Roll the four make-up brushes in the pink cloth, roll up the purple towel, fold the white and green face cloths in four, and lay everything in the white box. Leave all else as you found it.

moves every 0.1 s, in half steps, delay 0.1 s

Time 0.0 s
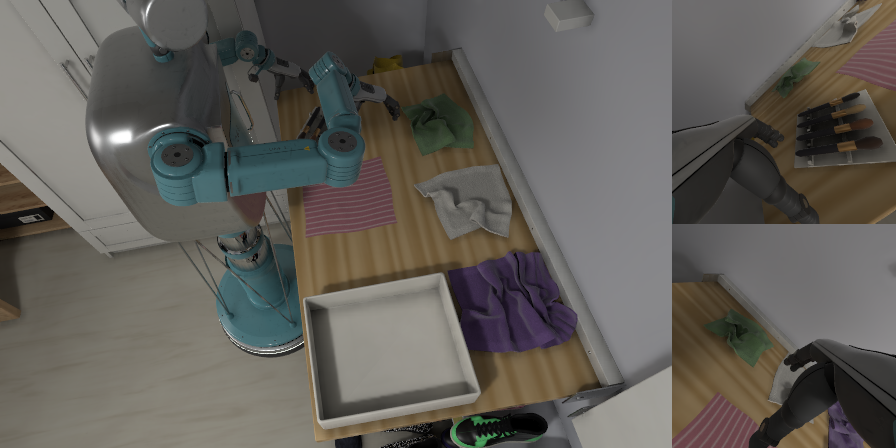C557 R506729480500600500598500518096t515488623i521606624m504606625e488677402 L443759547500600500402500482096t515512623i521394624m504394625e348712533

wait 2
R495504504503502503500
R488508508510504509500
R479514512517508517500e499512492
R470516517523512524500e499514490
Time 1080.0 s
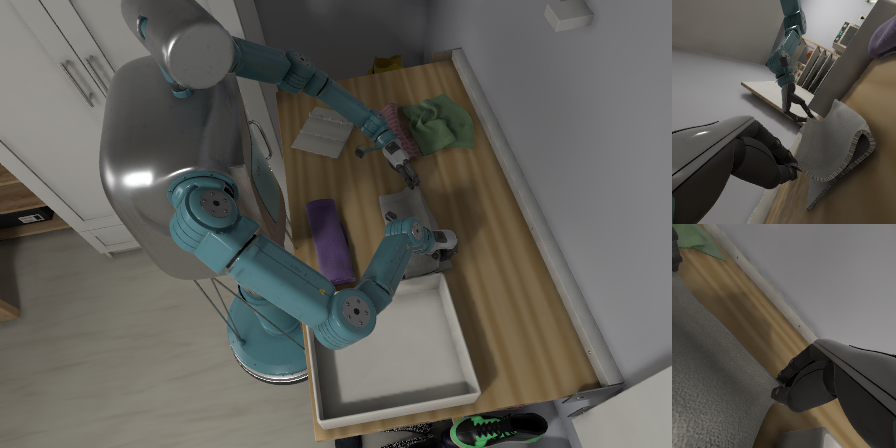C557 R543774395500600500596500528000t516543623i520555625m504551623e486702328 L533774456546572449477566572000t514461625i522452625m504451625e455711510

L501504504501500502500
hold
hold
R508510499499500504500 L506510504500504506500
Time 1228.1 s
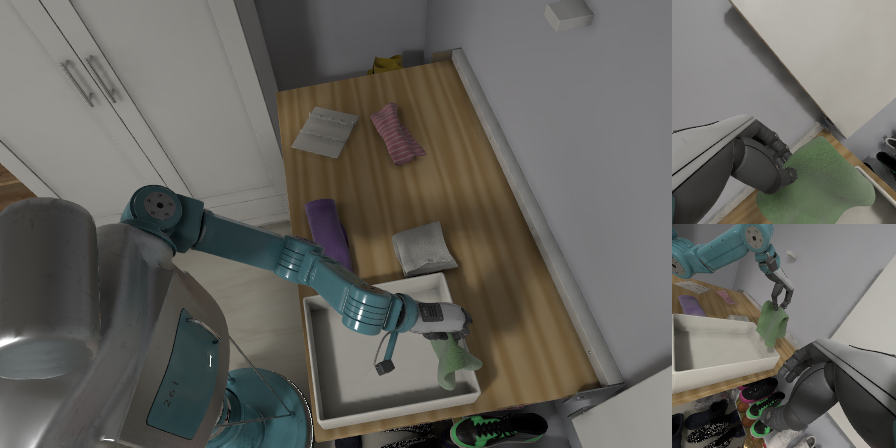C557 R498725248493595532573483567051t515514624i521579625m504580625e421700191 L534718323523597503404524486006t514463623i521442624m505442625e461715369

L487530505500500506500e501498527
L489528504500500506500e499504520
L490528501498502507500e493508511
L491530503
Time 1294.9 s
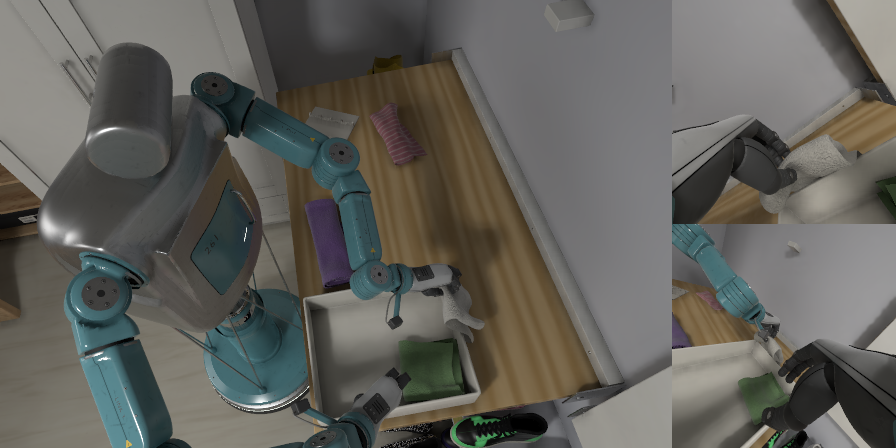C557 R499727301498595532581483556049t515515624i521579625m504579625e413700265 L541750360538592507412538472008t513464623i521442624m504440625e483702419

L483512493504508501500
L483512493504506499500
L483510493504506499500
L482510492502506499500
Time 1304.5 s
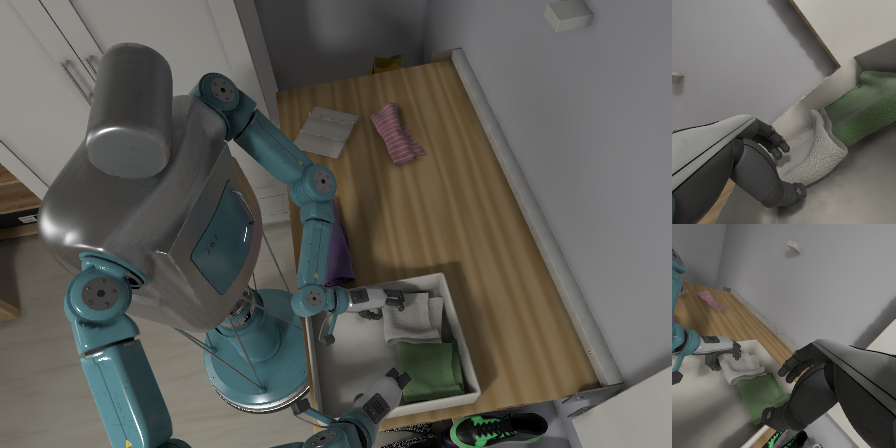C557 R499727301498595532581483556049t515515624i521579625m504579625e413700265 L508774359542591504412542478049t515485624i522421625m504421625e467724423

L503462497498506511500
L501462497498506511500
L502470499499504509500
L502480499500502506500
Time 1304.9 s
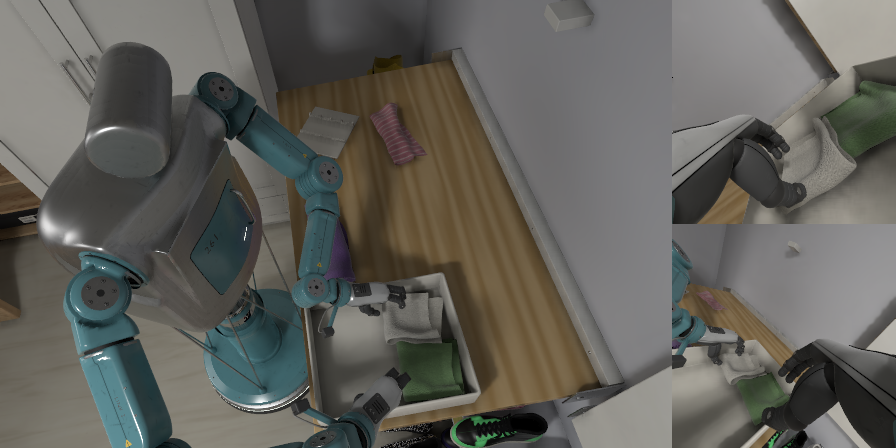C557 R499727301498595532581483556049t515515624i521579625m504579625e413699265 L508767358536593501408535481049t515485624i522421625m504421625e471721426

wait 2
L500500500
hold
Rt501499500i500501500m500501500 L500498500t500502500i500499500m500499500
R504502505500506500500 L505488502499502503500
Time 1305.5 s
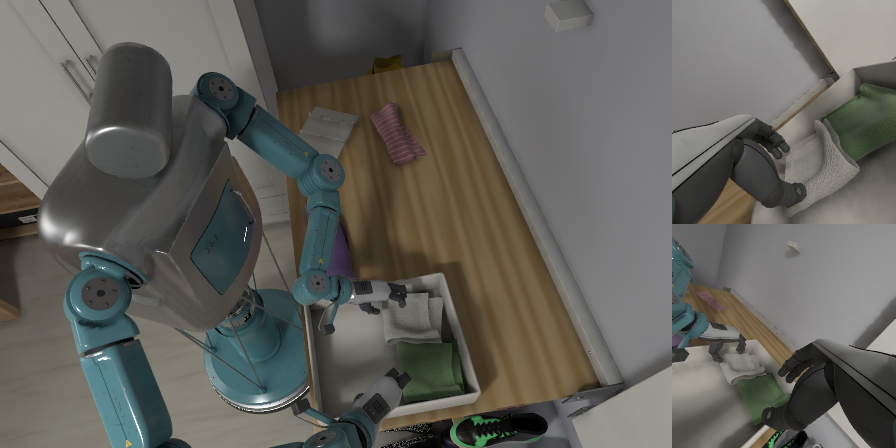C557 R499727301498595532581483556050t515515624i521579625m504579625e413699265 L508765358534594502408534482050t515485624i522421625m504420625e472721426

R508506510498512501500t500497500i500503500m500503500 L510476505498506505500t500503500i500497500m500498500
R513510519496520501500 L516460509496510508500
R516510526497524503500 L521450512496512508500t500502500i500497500m500498500
R517512530499526503500t500497500i500502500m500502500 L524450513497514510500t500502500m500497500e532472537
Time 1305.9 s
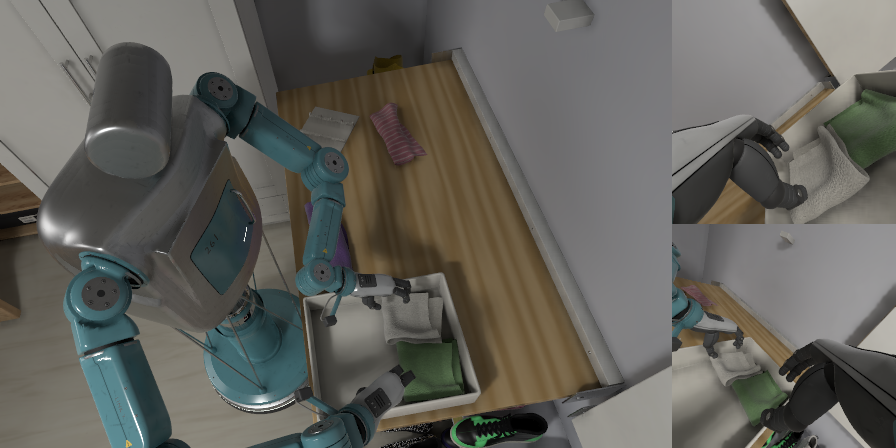C557 R502729305500595530588485545055t515512624i521582625m504582625e413700265 L511758360530595498405530487055t515488624i522418625m504419625e476718431

R519512529498526501500i500502500m500502500 L526458514497514510500e530472536
R520514531496526501500t500497500i500503500m500503500 L526472514497514510500t500503500i499497500m500497500
R522514532496526501500 L527484516496514508500i499498500
R523516534499526503500t500497500i500503500m500503500 L529492515498514507500t500504500i500496500m500497500
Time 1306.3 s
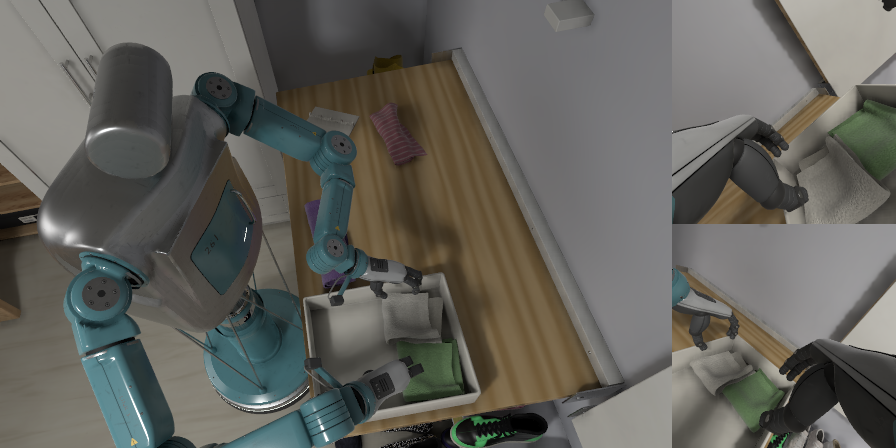C557 R507732312505596528596487526061t515509624i521585625m504585625e415702267 L516752363523597492403523497061t515491624i521415625m504415625e481713439

R523516534499528503500 L529496515498516507500t500502500i500499500m500499500
R522516537497526503500t500497500i500503500m500503500 L529498515499516509500t500503500i500497500m500497500
R522516537497526503500 L531496516497516510500
R524516536499526503500t500497500i500503500m500503500 L533496516496516508500t500504500i500496500m501496500
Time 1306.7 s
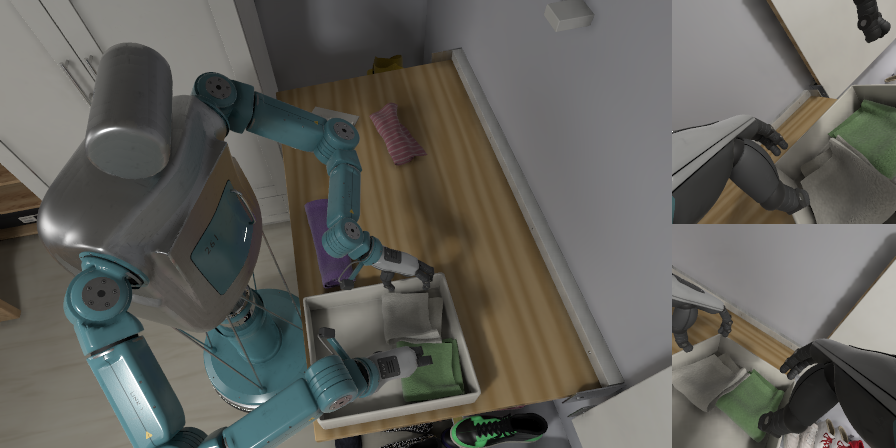C557 R511735318507596525599490510066t515507624i521587625m504588625e420705271 L522751366516598489402517507066t515494624i521413625m504413625e483711446

R524518538499526503500 L533496516498516507500t500501500i500499500m501499500
R524520538499526503500t500497500i500502500m500502500 L533498516498516507500t500503500i500497500m500497500
R525520540497524503500i500502500m500502500e536514536 L534498518498516507500i500499500m500499500
R526520542497524503500t500497500i500502500m500502500 L534498518498516507500t500504500i500496500m500496500
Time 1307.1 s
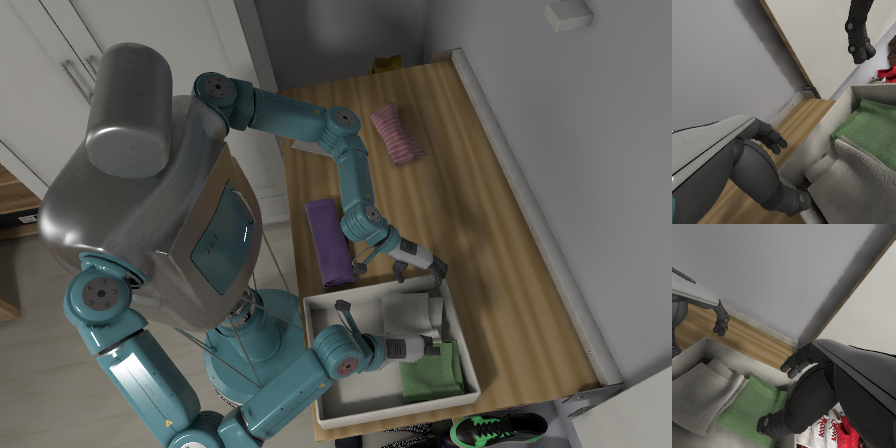C557 R517739328510597522599492490072t515504624i521590625m504590625e427709279 L529750370509599486403512520072t515497624i521410625m504410625e484708453

R527518541499524503500i500502500m500502500 L536498517498516507500t500501500i500499500m500499500
R527520541499526503500t500498500i500502500m500502500 L536500517498518507500t500503500i500497500m500496500e507476521
R527522541499524503500t500498500i500502500m500503500 L536500517498518507500t500502500i500499500m500499500
R529522545499524503500i500502500 L538498518498518507500t500504500i500496500m500497500
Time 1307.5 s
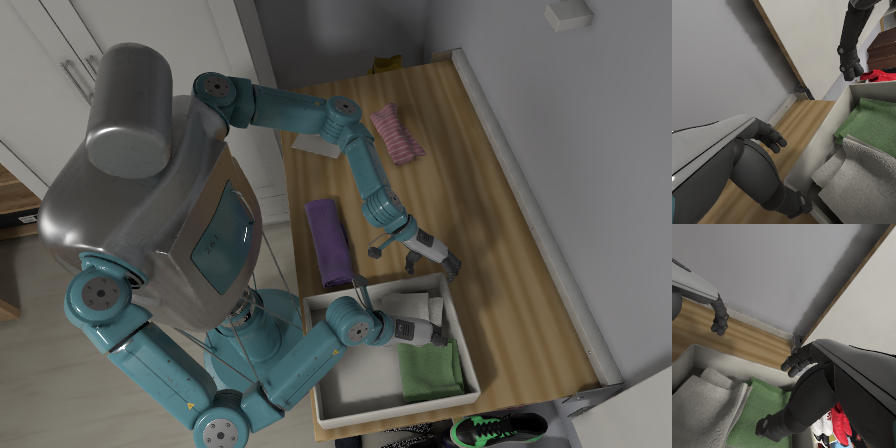C557 R522743335511597520596494474076t515501624i521592626m504592625e434712289 L535750373503599484405508530077t515499624i521407625m504407625e486703457

R529524545499524504500t500498500i500502500 L538500518498518507500t500501500i500499500m500499500
R530524547499524504500 L540498517498518507500t500503500i500497500m500497500
R529524545499522503500t500498500m500501500 L538500518498516505500t500501500m500498500
R524520538501518502500i500501500 L533500516499514504500t501503500i500497500m500497500
